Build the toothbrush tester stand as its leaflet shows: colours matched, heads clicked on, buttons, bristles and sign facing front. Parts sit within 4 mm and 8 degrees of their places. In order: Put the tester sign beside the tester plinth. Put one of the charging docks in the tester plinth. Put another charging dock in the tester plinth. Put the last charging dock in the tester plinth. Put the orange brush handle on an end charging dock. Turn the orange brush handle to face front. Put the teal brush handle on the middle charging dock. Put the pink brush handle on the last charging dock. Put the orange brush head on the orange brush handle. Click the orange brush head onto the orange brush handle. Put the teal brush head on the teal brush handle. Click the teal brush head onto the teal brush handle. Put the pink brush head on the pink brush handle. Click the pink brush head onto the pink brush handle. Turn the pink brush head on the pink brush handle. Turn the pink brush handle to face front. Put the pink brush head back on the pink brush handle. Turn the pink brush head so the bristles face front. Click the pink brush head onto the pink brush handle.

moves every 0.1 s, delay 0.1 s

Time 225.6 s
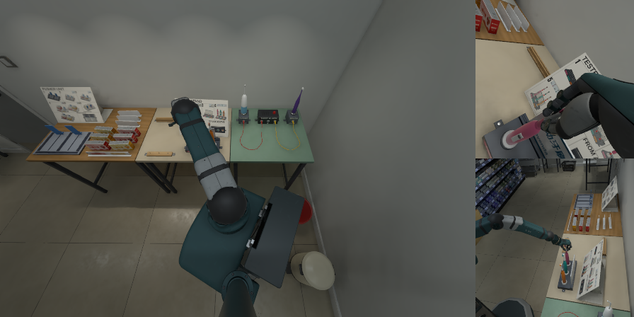C557 R405701444498600499458500591005t515534625i524552625m506556626e452594357 E436557

Rt501512496i499497499
Rm500493497
Rt500510497
hold
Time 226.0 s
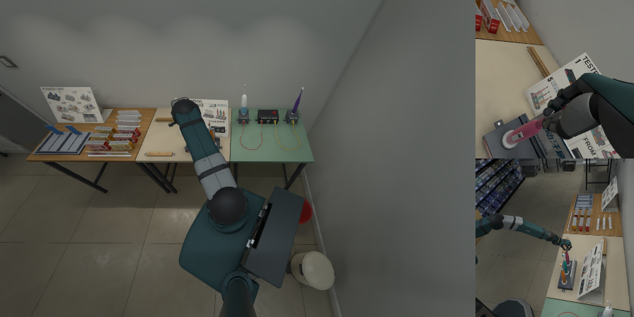C557 R405701444498600499458500591003t516537623i523553625m506557625e452594357 E436557

hold
R501502500
R501505500
R500508500t500512496i499496498m499492496
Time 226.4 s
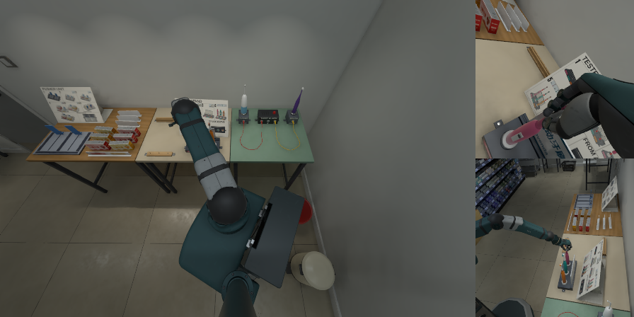C557 R405701444498600500458499591003t516537624i523552625m506557625e452594358 E436557

R500510500t501514495i499495498m499491496
R500512499t501515494i499495498
R500512499t501516494i499495498m500491496
R500511499m500490496
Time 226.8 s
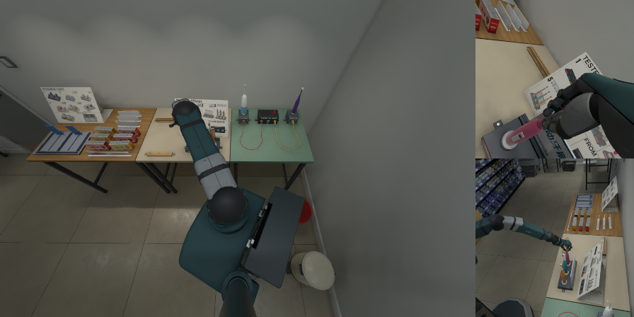C557 R404703445498600500458499591002t516538623i523552624m506557625e452596358 E436557

R500508499
hold
hold
R500504499
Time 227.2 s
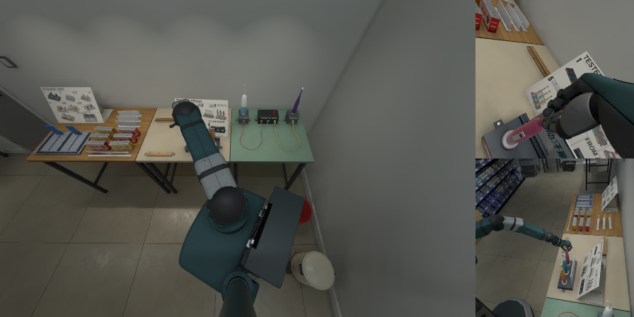C557 R404703445498600500458499591002t516538623i523552624m506557625e452597359 E436557

R500501499t500512496i499497499m499492497
R500500499t500504499i500499500m500497499
Rt500499500i500501500m500501500
Rt500497500i500503500m500503500
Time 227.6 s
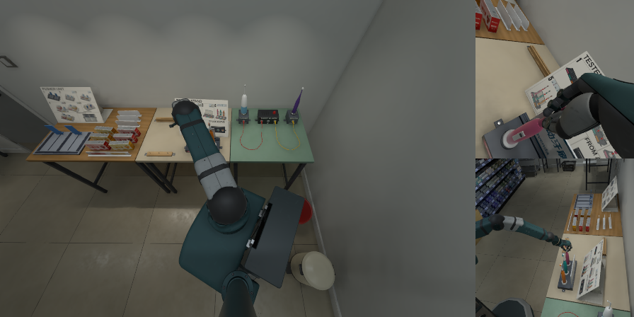C557 R405703444498600500458499591003t516537624i524552625m506557625e452596358 E436557

Rt500495500i500505500m500505500
Rt500487500i501517500m500513499
Ri500517500
Rt499493500i500511500m500507500
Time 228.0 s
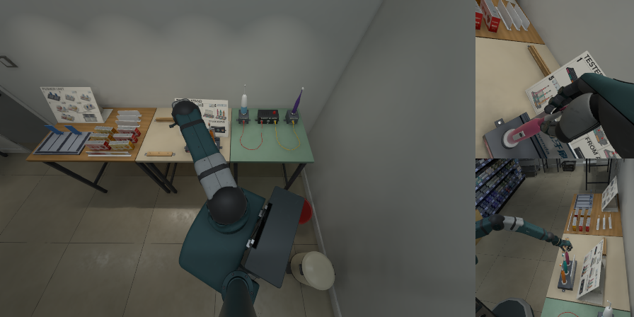C557 R405703444498600499458500591020t516529624i524562625m506566625e452596358 E436557

hold
Ri500500501
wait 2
R500499501499502501500
R500498501499504502500
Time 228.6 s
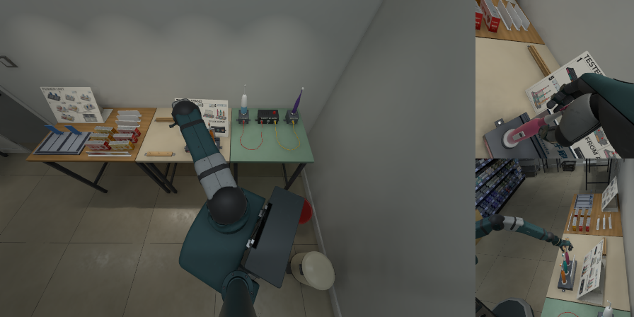C557 R405703444498600499458500591031t515524624i524570626m506570625e452596358 E436557

R501498500499505503500
R501498500499504503500
hold
R500500500499501500500
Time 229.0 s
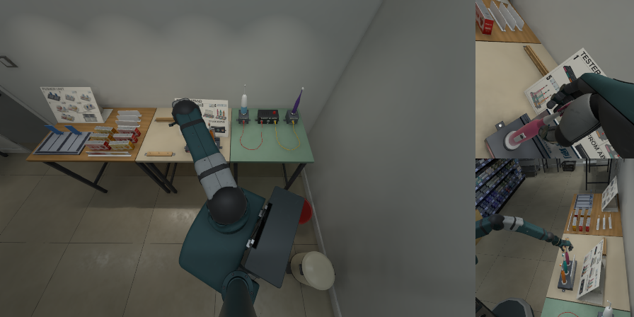C557 R405702444494600498463500593030t515524624i524570626m506570625e453595358 E436557

Rt500504501i500494500m500495500
R500500500500500500500
R500500500i500494499m500495500
Rt500505500i500494500m500495500
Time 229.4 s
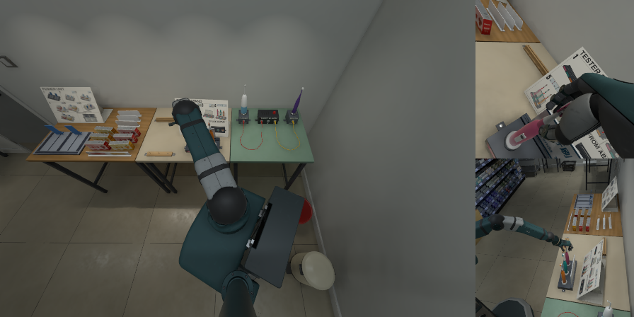C557 R405702444494600497464500593024t515527625i524566626m506566625e453595358 E436557

Rt500506500i500494500m500495500
Rm500495500
Rt500505500i500494500m500495500
Rt500506500i500494500m500495500
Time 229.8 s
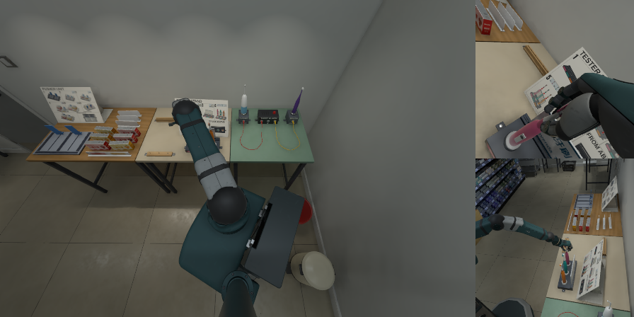C557 R405702444494600497464500593012t515532625i524559626m506561625e453595358 E436557

Rt500506500i500494500m500495500
Rt500506500i500494500m500495500
Rt500505498i499497499m500498499
Rt501512495i498495497m500495497
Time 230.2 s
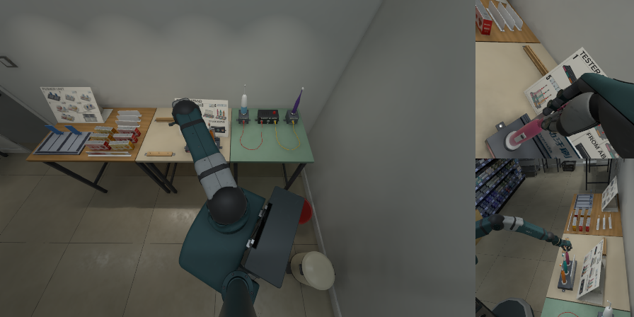C557 R405702444494600497464500593004t515536626i525554626m506556626e453595358 E436557

Rt502519492i497493496m499492495
Rt502519492i498492496
Rt502519493m499490495
Rt502518493
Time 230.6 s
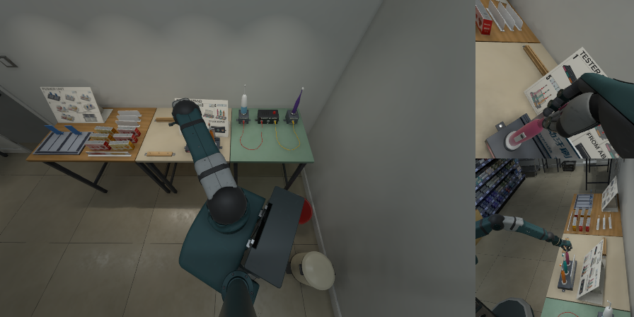C557 R405702444494600497464500593002t515538624i524552625m506557626e453595358 E436557

hold
Ri498494498m500489495
hold
Rt502518493m500488494
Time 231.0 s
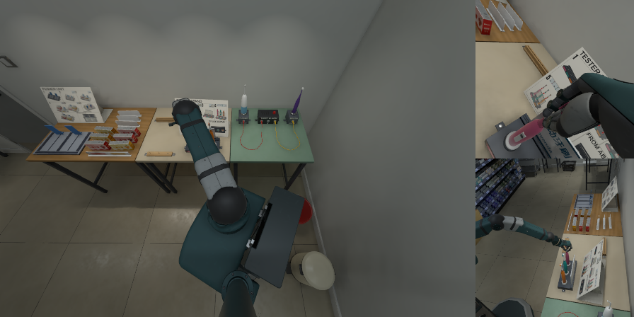C557 R405702444494600498464500593000t515539624i524551625m506557626e453595358 E436557

R500503499t502519492i498493497
R499506499
R499508498
R500510498
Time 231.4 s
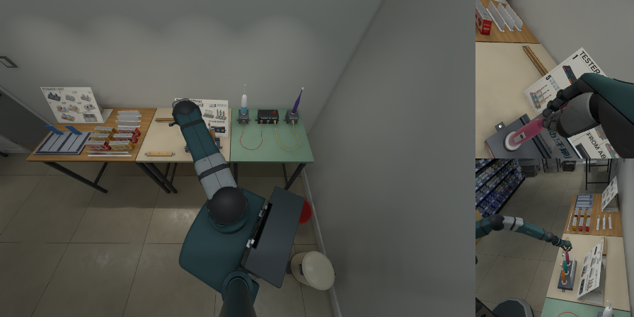C557 R404702445493600498464499593000t515538624i524550624m506557625e452596358 E436557

R500510498500498499500
R499510498500497497500
R499509498499496497500
R499509498500496497500
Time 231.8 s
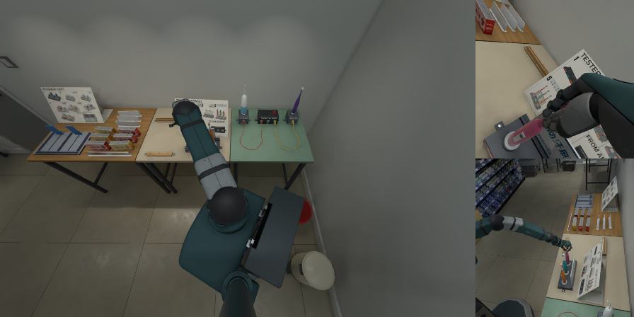C557 R404703445495600499461499592000t515538624i524550624m506557625e452596359 E436557

R499509499500496497500
R499509499500496497500i498495498m499487494
R499509498500496497500
R499509498500496497500
